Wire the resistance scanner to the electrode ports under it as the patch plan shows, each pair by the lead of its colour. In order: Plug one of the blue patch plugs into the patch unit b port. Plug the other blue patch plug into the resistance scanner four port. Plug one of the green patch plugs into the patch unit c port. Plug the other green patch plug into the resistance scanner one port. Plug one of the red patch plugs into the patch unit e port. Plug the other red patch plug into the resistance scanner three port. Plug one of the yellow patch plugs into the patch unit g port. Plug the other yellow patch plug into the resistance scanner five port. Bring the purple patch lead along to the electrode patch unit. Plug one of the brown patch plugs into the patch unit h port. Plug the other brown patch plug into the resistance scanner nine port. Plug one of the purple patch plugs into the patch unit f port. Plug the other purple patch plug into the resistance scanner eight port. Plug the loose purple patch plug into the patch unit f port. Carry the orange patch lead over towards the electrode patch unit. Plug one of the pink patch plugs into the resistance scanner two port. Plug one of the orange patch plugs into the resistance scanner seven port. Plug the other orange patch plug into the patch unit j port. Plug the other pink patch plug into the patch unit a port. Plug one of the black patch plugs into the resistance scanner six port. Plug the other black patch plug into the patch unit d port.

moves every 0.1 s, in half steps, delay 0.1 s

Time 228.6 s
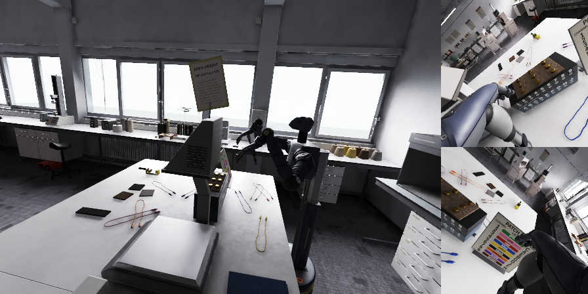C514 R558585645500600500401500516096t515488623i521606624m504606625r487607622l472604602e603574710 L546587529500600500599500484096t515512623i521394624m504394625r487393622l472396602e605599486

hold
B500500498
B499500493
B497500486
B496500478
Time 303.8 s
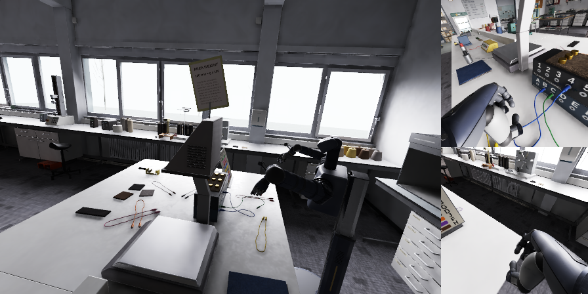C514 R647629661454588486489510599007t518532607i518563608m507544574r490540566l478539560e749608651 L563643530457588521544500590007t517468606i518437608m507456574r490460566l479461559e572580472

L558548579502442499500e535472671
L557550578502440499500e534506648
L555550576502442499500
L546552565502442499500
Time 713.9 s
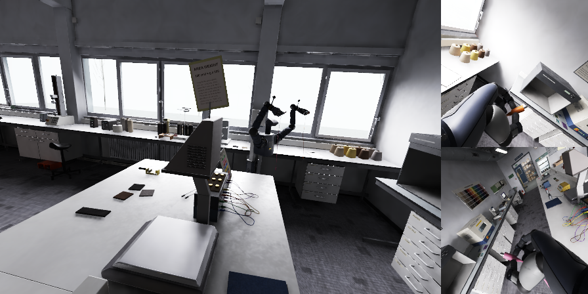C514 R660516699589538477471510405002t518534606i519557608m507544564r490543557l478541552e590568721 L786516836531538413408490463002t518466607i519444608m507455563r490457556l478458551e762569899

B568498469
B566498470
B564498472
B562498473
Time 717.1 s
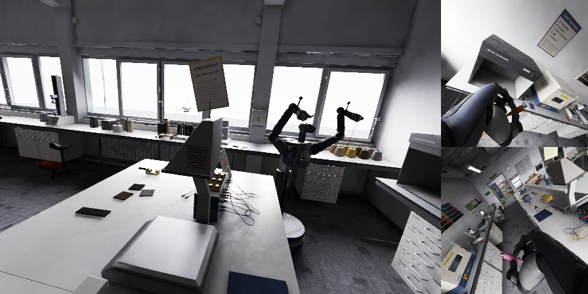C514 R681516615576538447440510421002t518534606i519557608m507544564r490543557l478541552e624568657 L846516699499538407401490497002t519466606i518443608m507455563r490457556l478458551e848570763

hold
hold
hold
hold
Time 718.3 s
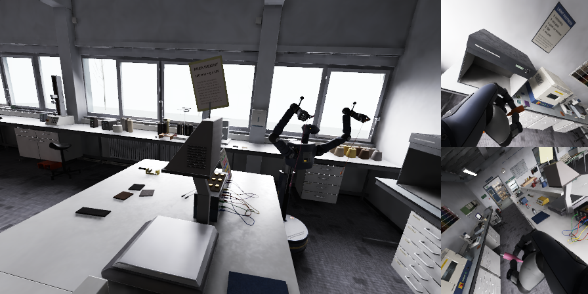C514 R678516607572538442435510425002t518534606i519557608m507544564r490543557l478541552e624568653 L849516680493538408401490504002t518466606i518444608m507455563r490457556l478458551e854570745

B541499472
B546499469
B550498464
B553498462
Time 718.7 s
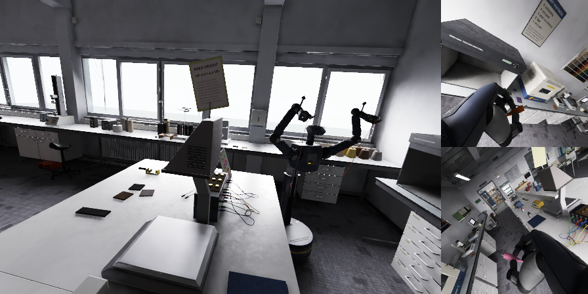C514 R673516594567538436428510431002t518534606i519557608m507544564r490543557l478541552e624568645 L850516651484538409401490513002t518466606i518444608m507455563r490457556l478458551e861569717

B556498461
B560498458
B563497455
L499500496 B565497453
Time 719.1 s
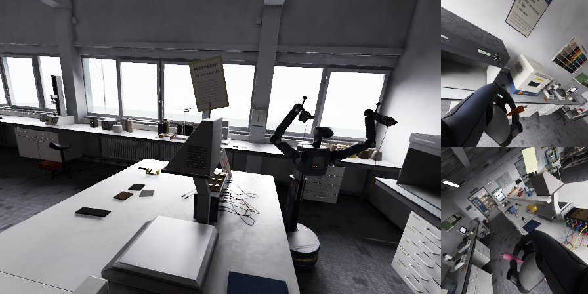C514 R665516578558538428420510441002t518534606i519557608m507544564r490543557l478541552e622568635 L847516612473538411404490525002t518466606i518444608m507455563r490457556l478458551e866569678

B567497453
B570497451
B572497449
B573496448
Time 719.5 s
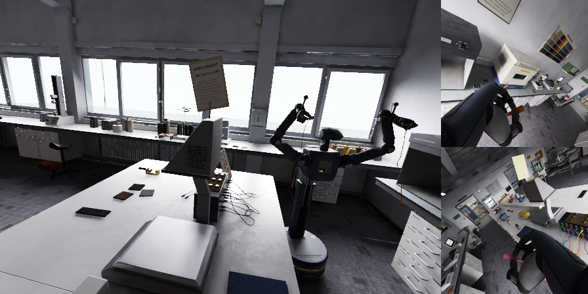C514 R652516560546538420412510454002t518534606i519557608m507544564r490543557l478541552e619568624 L838516567460538417409490539002t518466606i518444608m507455563r490457556l478458551e866569630

B573496448
B574496449
R496500502 B574496449
B574496448
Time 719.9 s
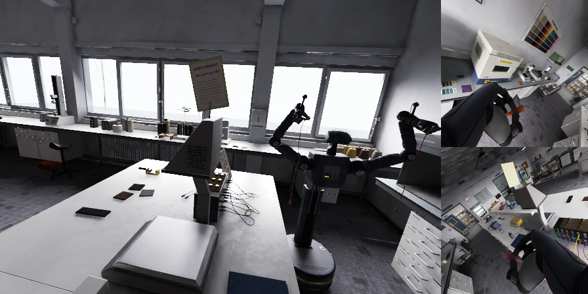C514 R636516543533538414406510468002t518534606i519557608m507544564r490543557l478541552e613568612 L820516520447538424416490554002t518466606i518444608m507455563r490457556l478458551e858569578

B574496448
B573496449
B572496450
B570496451
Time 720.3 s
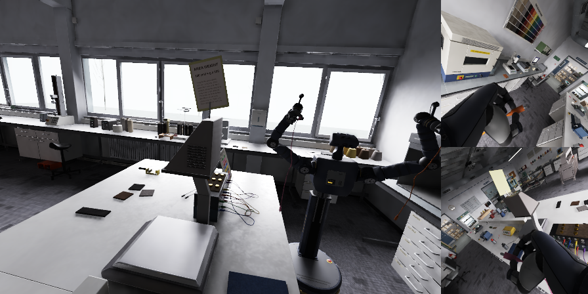C514 R617516529519538409402510484002t518534606i519557608m507544564r490543557l478541552e606568601 L795517476435538434426490567002t518466606i518444608m507455563r490457556l478458551e842569527

B568497452
B566497455
B564497456
B561497457
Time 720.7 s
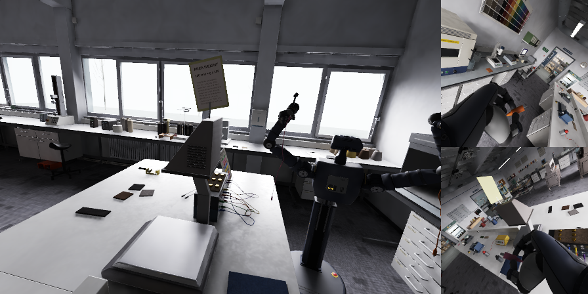C514 R598516520505538408401510499002t518534606i519557608m507544564r490543557l478541552e597568591 L766516441426538444437490577002t518466606i518443608m507455563r490457556l478458551e820569484

B558497460
B555498463
B551498466
Lt499496498i501505498 B547498468
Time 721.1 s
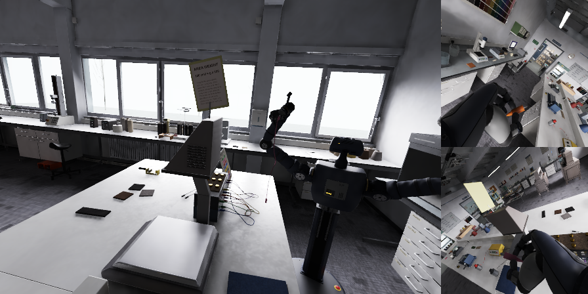C514 R580517514493538408401510511002t518534606i519557608m507544564r490543557l478541552e589568585 L737517414420538454447490584002t518466606i518444608m507455563r490457556l478458551e796569449

B544498471
B539499476
R501500502 B534499479
B530499481
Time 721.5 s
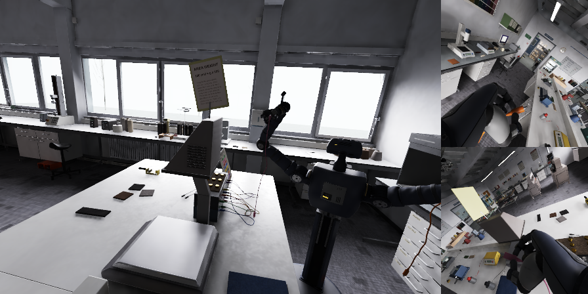C514 R567517511485538409403510520002t518534606i519557608m507544564r490543557l478541552e582568581 L714517397416538461455490589002t517466606i519444608m507455563r490457556l478458551e775569425

B526499484
R503498503 L505498503 B521500489
B515500493
B510500494
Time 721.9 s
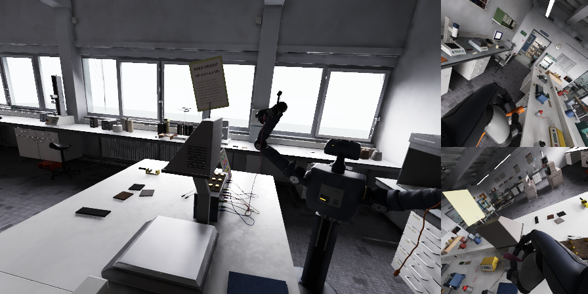C514 R560517509480538410404510525002t518534606i519557608m507544564r490543557l478541552e578568578 L701516389414538466459490591002t517466606i519444608m507455563r490457556l478458551e761569412

B506500495
B502500495
B500500490
B499500480
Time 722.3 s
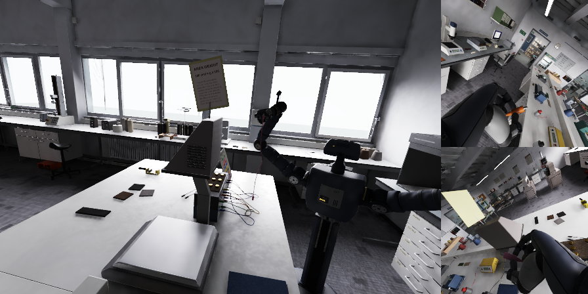C514 R559516509479538410404510526002t518534606i519557608m507544564r490543557l478541552e576568577 L699516387414538466460490591002t517466606i519444608m507455563r490457556l478458551e758570410

L497500503 B499500470
B500500462
R498500504 B500500455
B500500448
